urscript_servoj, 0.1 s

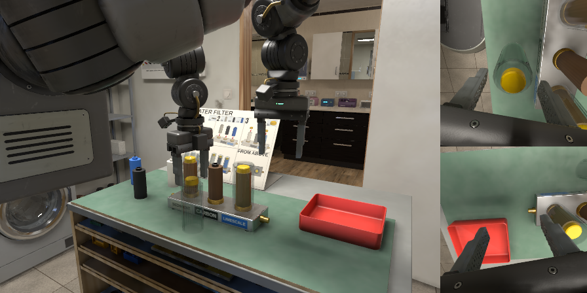R joints 115 29 -114 109 -71 16 148, 505 -215 239, 1 1 -100, -35 94 0, 72. L joints 107 -6 -113 107 -62 9 110, 412 -18 155, 0 0 -100, 100 -3 0, 71. Torso joints 802. Base. Camera -55 -561 402, 71 67 -23, 69 -73 -1
servoj([2.0099, 0.5046, -1.9977, 1.9111, -1.2432, 0.2876, 2.5818]) # right
rq_move(88) # right
servoj([1.8625, -0.1012, -1.9701, 1.8699, -1.0817, 0.1552, 1.9167]) # left
rq_move(91) # left
set_torso([0.802])
set_base([0.000, 0.000, 0.0000])

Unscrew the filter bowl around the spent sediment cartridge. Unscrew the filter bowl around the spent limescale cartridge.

servoj([2.0225, 0.5006, -1.9907, 1.9077, -1.2514, 0.3032, 2.5826]) # right
servoj([1.9167, -0.1086, -1.9983, 1.8858, -1.0296, 0.1893, 1.5507]) # left
rq_move(82) # left
set_torso([0.803])
set_base([0.000, 0.000, 0.0002])
